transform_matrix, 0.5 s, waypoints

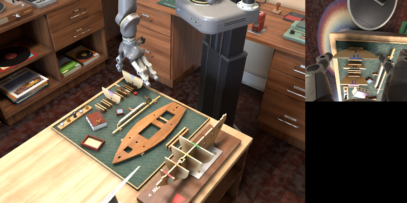R 409 -25 908, 0 1 -100, -39 92 1, 141, tips 0 -83 176, 30 122 159, 0 82 178, -30 124 157. Base. Camera 888 1158 1806, -34 -69 -64, -89 46 -2
matrix: -0.922 -0.388 -0.004 0.409 -0.388 0.922 0.012 -0.025 -0.001 0.013 -1.000 0.908; gripper: 0.141; thumb: 0.000 -0.083 0.176; index: 0.030 0.122 0.159; middle: 0.000 0.082 0.178; ring: -0.030 0.124 0.157
base: 0.000 0.000 0.000

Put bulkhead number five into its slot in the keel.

matrix: -0.922 -0.387 -0.010 0.408 -0.387 0.922 0.010 -0.025 0.006 0.013 -1.000 0.906; gripper: 0.131; thumb: 0.000 -0.080 0.176; index: 0.030 0.125 0.157; middle: 0.000 0.075 0.178; ring: -0.030 0.125 0.157
